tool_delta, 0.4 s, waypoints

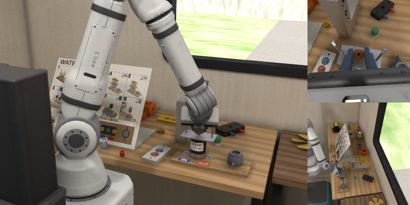R 153 451 1054, 11 67 73, 99 0 -14, 25. Base. Camera 566, 0 33 94, 100 -1 0

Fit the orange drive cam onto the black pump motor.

R494500505500500500489
